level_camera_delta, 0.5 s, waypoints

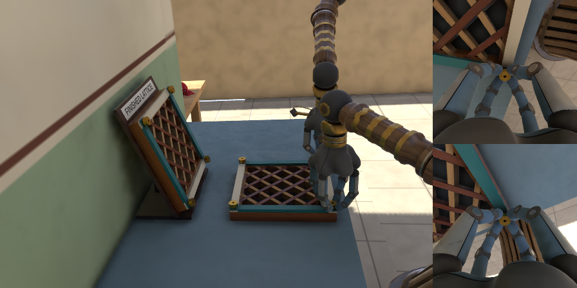R 304 653 1242, 0 100 0, 99 0 17, 20, tips 0 -19 179, 19 0 179, 0 20 178, -20 1 179. L 263 653 967, 0 100 -1, 67 1 75, 19, tips 0 20 180, 20 0 179, 0 -19 180, -19 0 180. Base. Camera 713, -4 42 91, 100 9 0

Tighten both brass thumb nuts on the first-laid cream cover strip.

R500499500501623500485t500511494i486499492m499487492r516498492 L500499500501623499485t500488493i485500491m500517490r515500492 B501500500
